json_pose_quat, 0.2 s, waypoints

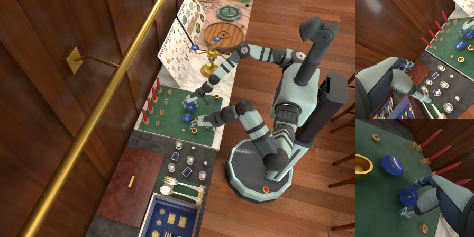R 599 43 33, 3 1 -100, 92 40 3, 66, tips 12 0 105, 20 79 106, 5 78 105, -9 34 55. L 424 370 354, 0 0 -100, -100 -1 0, 81, tips 13 10 103, 18 -89 104, 3 -89 105, -11 -90 102. Base. Camera 298 975 1344, 22 -51 -83, -93 -36 -2
{"right": {"position": [0.599, 0.043, 0.033], "rotation": [0.009, 0.547, 0.837, 0.012], "gripper": 0.066, "thumb": [0.012, 0.000, 0.105], "index": [0.020, 0.079, 0.106], "middle": [0.005, 0.078, 0.105], "ring": [-0.009, 0.034, 0.055]}, "left": {"position": [0.424, 0.370, 0.354], "rotation": [0.001, -0.709, 0.705, 0.000], "gripper": 0.081, "thumb": [0.013, 0.010, 0.103], "index": [0.018, -0.089, 0.104], "middle": [0.003, -0.089, 0.105], "ring": [-0.011, -0.090, 0.102]}, "base": [0.000, 0.000, 0.000]}

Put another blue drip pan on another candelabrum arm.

{"right": {"position": [0.599, 0.043, 0.032], "gripper": 0.054, "thumb": [0.012, 0.005, 0.105], "index": [0.020, 0.071, 0.106], "middle": [0.005, 0.074, 0.105]}, "left": {"rotation": [0.002, -0.709, 0.705, 0.001]}}
